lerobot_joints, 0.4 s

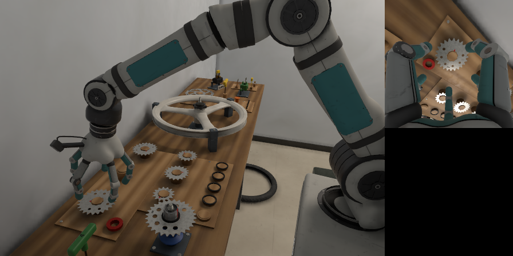R joints -15 27 93 0 50 112, 649 154 103, 16 4 -99, -12 -99 -6, 110, tips 0 -64 146, 60 -19 147, 37 51 146, -37 51 147, -60 -20 147. Torso joints 565. Camera 200 604 553, 35 -83 -44, -91 -40 2
{"j1.pos": -14.5, "j2.pos": 27.0, "j3.pos": 93.3, "j4.pos": 0.2, "j5.pos": 49.8, "j6.pos": 111.7, "grip.pos": 70, "thumb_x.pos": 0.0, "thumb_y.pos": -63.7, "thumb_z.pos": 146.1, "index_x.pos": 60.1, "index_y.pos": -19.4, "index_z.pos": 146.6, "middle_x.pos": 37.2, "middle_y.pos": 50.9, "middle_z.pos": 146.1, "ring_x.pos": -36.9, "ring_y.pos": 50.9, "ring_z.pos": 146.6, "little_x.pos": -60.4, "little_y.pos": -19.5, "little_z.pos": 146.6, "t1.pos": 564.9}

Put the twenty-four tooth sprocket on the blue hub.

{"j1.pos": -14.0, "j2.pos": 39.2, "j3.pos": 79.1, "j4.pos": 0.1, "j5.pos": 61.6, "j6.pos": 121.7, "grip.pos": 70, "thumb_x.pos": 0.0, "thumb_y.pos": -63.9, "thumb_z.pos": 146.1, "index_x.pos": 60.8, "index_y.pos": -19.3, "index_z.pos": 146.5, "middle_x.pos": 37.5, "middle_y.pos": 51.2, "middle_z.pos": 146.1, "ring_x.pos": -37.2, "ring_y.pos": 51.2, "ring_z.pos": 146.6, "little_x.pos": -60.7, "little_y.pos": -19.7, "little_z.pos": 146.6, "t1.pos": 564.9}
